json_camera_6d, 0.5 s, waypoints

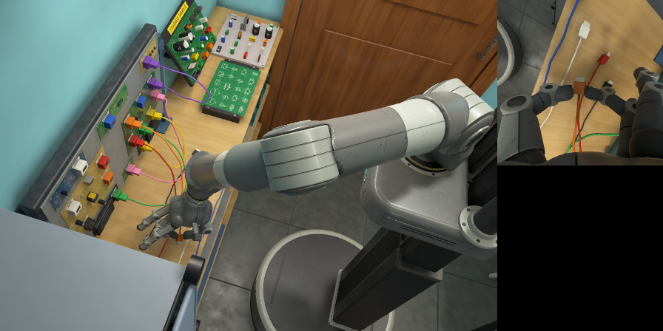R -196 200 1152, -35 66 66, -92 -10 -38, 15, tips 0 -22 157, 30 97 176, 0 16 160, -30 102 173. Base. Camera 1946, 11 -55 -83
{"arm": {"position": [-0.196, 0.200, 1.152], "rotation": [0.187, 0.741, -0.645, -0.917, -0.104, -0.385], "gripper": 0.015, "thumb": [0.000, -0.022, 0.157], "index": [0.030, 0.097, 0.176], "middle": [0.000, 0.016, 0.160], "ring": [-0.030, 0.102, 0.173]}, "base": [0.000, 0.000, 0.000]}

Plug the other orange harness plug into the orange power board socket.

{"arm": {"position": [-0.196, 0.191, 1.114], "rotation": [0.137, 0.392, -0.910, -0.844, -0.434, -0.314], "gripper": 0.000, "thumb": [0.000, -0.018, 0.156], "index": [0.030, 0.096, 0.176], "middle": [0.000, 0.008, 0.156], "ring": [-0.030, 0.095, 0.176]}, "base": [0.000, 0.000, 0.000]}
